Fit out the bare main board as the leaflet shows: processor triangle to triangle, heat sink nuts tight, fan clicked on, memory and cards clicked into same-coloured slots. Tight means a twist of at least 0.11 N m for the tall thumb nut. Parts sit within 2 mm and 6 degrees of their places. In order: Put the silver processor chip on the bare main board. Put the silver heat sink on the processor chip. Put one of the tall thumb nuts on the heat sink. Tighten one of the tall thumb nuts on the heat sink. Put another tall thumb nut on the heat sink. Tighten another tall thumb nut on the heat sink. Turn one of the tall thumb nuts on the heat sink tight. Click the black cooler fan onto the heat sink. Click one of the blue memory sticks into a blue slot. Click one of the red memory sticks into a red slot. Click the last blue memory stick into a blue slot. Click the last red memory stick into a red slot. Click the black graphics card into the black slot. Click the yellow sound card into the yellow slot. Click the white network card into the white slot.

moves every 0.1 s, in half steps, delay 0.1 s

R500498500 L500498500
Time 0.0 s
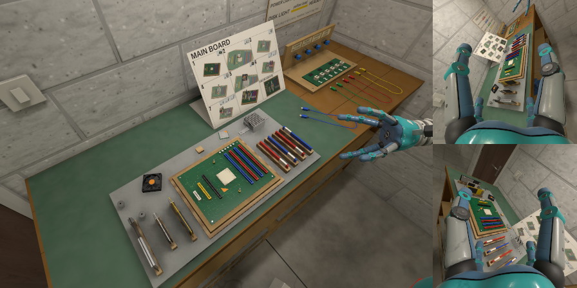C552 R579604332401512505507514599126t500427623i572500623m500572623r428500623e686630296 L479601237540520589592497460126t500573623i573500623m500427623r427500623e486643149

B504500497
B515500488
B529499476
R496502507 B542499465
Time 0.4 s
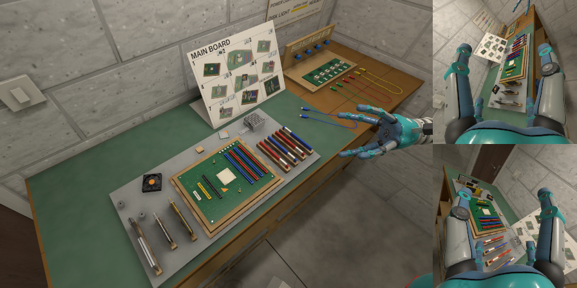C552 R578604334401511507509514599126t500427623i572500623m500572623r428500623e685630297 L477600241541520589591498458126t500573623i573500623m500427623r427500623e483643152

R497500505 L496500507 B551499458
L500498500 B556499450
R501498498 B558497451
B555496455
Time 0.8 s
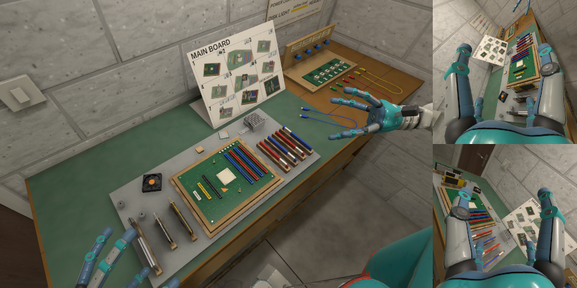C552 R576604350403512519520514597126t500427623i572500623m500572623r428500623e679630299 L464601270552520583585498447126t500573623i573500623m500427623r427500623e462643178

B548496462
B537495477
R502496497 B524494495
R502496497 L503496495
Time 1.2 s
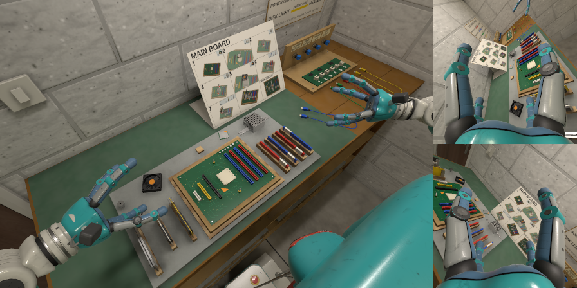C552 R579605363406512532533514593126t500427623i572500623m500572623r428500623e674630298 L458601298563520575577497437126t500573623i573500623m500427623r427500623e442643209

hold
hold
hold
hold
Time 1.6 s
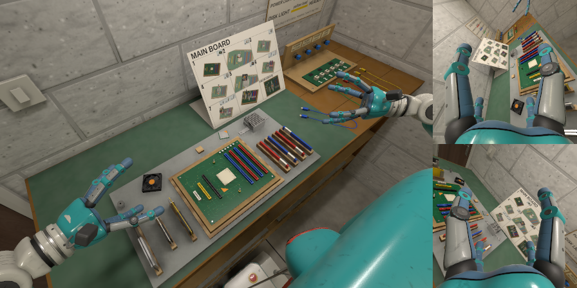C552 R577604364405512530531514594126t500427623i572500623m500572623r428500623e672630302 L457601297561520577579498438126t500573623i573500623m500427623r427500623e442643210

hold
hold
hold
hold
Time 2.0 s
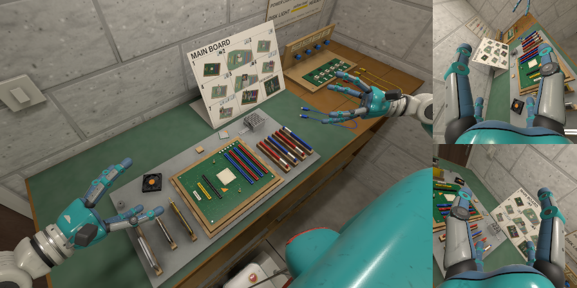C552 R576604364405512529531514594126t500427623i572500623m500572623r428500623e672630303 L457601296561520577579498439126t500573623i573500623m500427623r427500623e442643209

B500500500
hold
L503498502497500498500
L504500505493500496500
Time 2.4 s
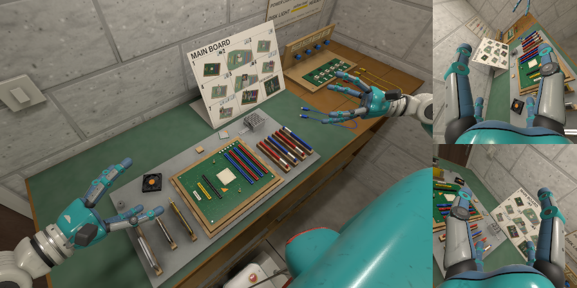C552 R576604364405512529531514594126t500427623i572500623m500572623r428500623e672630303 L457601296561520577579497439126t500573623i573500623m500427623r427500623e442643209

L508500507488500493500
L511500509484500493500
L513502513478498489500
L516506516475496487500
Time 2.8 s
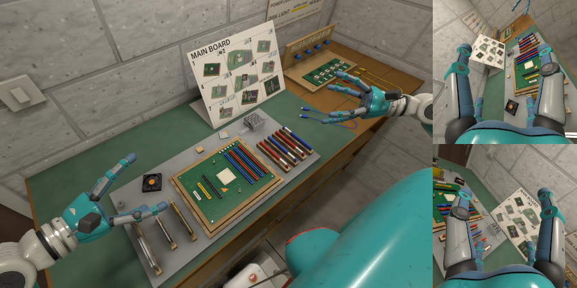C552 R576604364405512529531514594126t500427623i572500623m500572623r428500623e672630303 L458602298562525575578487439126t500573623i573500623m500427623r427500623e440641211

L518508517470496487500
L518508517465494484500e477474512
L518510517461492484500e474470512
L518514517458488484500e475468515
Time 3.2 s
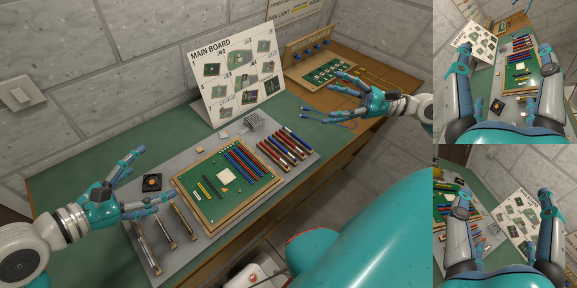C552 R576604364405512529531514594126t500427623i572500623m500572623r428500623e672630303 L462604302562535570578464449126t500573623i573500623m500427623r427500623e436637214

L517516519456484483500e475466515
L515518518454480484500e474462517
L511520516451476485500e475460518
L507522516448470485500e476458516
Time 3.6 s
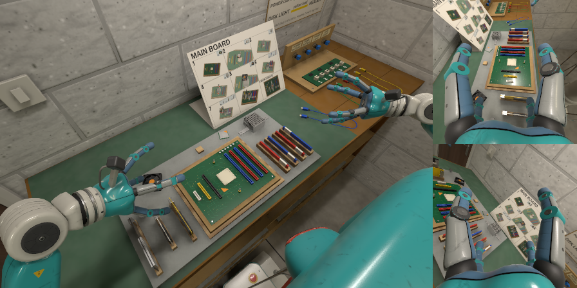C552 R576604364405512529531514594126t500427623i572500623m500572623r428500623e672630303 L466609306559551563577441475126t500573623i573500623m500427623r427500623e430629217

L503524514450464486500e475454515
L497526512452460488500e476454513
L492526509452456488500e478452513
L486524508452452490500e479450511
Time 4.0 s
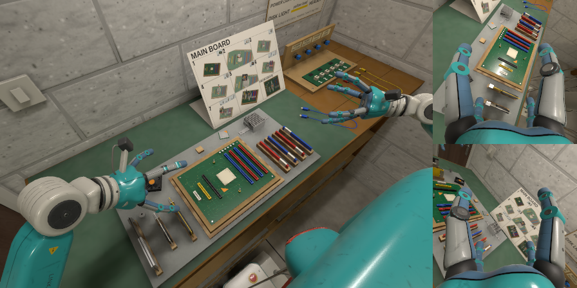C552 R576604364405512529531514594126t500427623i572500623m500572623r428500623e672630303 L465615309549568555571432521126t500573623i573500623m500427623r427500623e425619221

L478524506456448492500e480450509
L473524503459444494500e482450508
L469522500464440495500e484450504
L465518500467438497500e486452503
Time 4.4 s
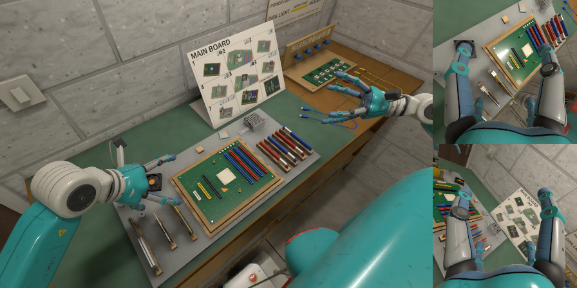C552 R576604364405512529531514594126t500427623i572500623m500572623r428500623e672630303 L460621311533582546549443566126t500573623i573500623m500427623r427500623e421608223

L460516497472438497500e487452502
L457514493477438500500e490456501
L456512492481438500500e491454499
L456508492484440500500e492456498
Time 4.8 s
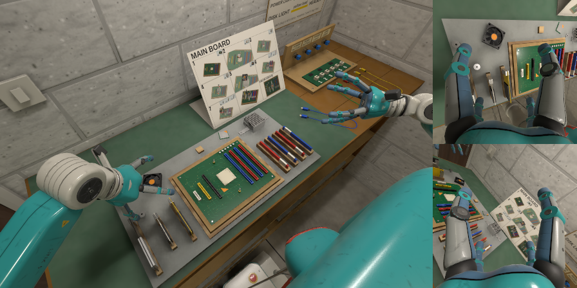C552 R576604364405512529531514594126t500427623i572500623m500572623r428500623e672630303 L450626310514591540511459591126t500573623i573500623m500427623r427500623e418598224

L455504490487442502500e496462500
L455502490491446504500e497468498
L458500489493450503500e496468495
L462500489496456502500e498472496
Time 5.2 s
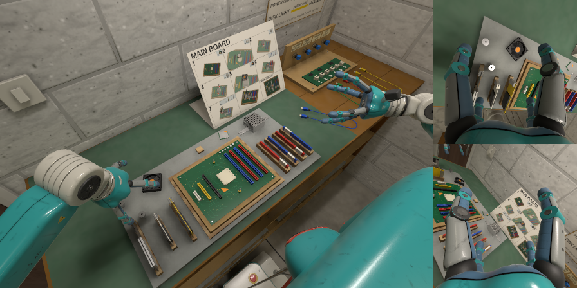C552 R576604364405512529531514594126t500427623i572500623m500572623r428500623e672630302 L440627308497594534472467590126t500573623i573500623m500427623r427500623e417589223

L467498490496460502500e498474496
L469496489498464503500e497476493
L475496492499470502500e499482497
L481496493501478503500e499486495
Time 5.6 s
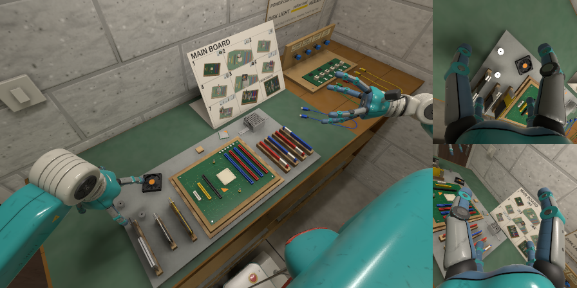C552 R576604364405512529531514594126t500427623i572500623m500572623r428500623e672631303 L432627305486595529447468579126t500573623i573500623m500427623r427500623e416584222

L485496494501484503500e499490497
L491498495500490500500e499494497
Le499498497
hold
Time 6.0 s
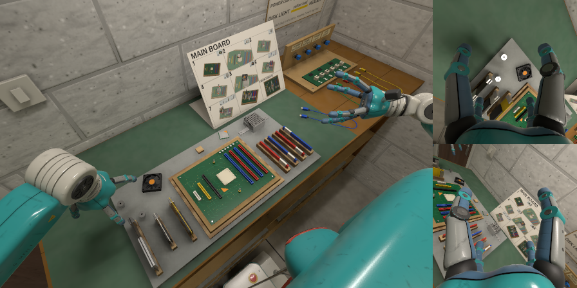C552 R576604364405512529531514594126t500427623i572500623m500572623r428500623e672630303 L429627305482594528439467572126t500573623i573500623m500427623r427500623e416581221

hold
hold
hold
hold
hold
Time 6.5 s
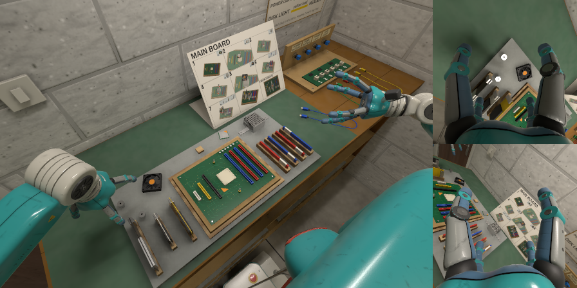C552 R576604364405512529531514594126t500427623i572500623m500572623r428500623e672631303 L429627305482594528440467573126t500573623i573500623m500427623r427500623e416581221

L501496498
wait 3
R484508504500498488500t500506500i494500500m500494500r506500500 L500500500499492497500t500494500i494500500m500506500r506500500
R462518510502496478500t500512500i488500500m500488500r512500500 L499504502500482496500t500488500i488500500m500512500r512500500
R447524515501496470500t500511500i489500500m500489500r511500500 L499508506500476493500t500489500i488500500m500512500r512500500
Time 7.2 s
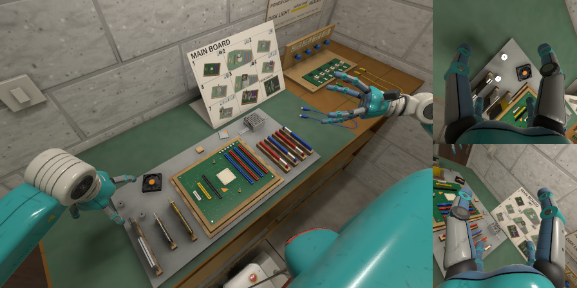C552 R575605364405515529531513594126t500429623i571500624m500571624r429500624e673629305 L430627304482595527438468571126t500571623i571500623m500429623r429500623e416581221

R439530517500494465500t500509499i490500499m500490499r510500499 L497512505499472490500t500491500i489500500m500511500r511500500
R437532516500494461500t500506500i490500500m500490500r510500500 L497512505499468490500t500494500i489500500m500511500r511500500
R439532517502494462500t500505500i489500500m500489500r511500500 L497512505501466491500t500495500i489500500m500511500r511500500
R439532517501494463500t500505500i488500500m500488500r512500500e448450595 L496512507501464491500t500495500i489500500m500511500r511500500
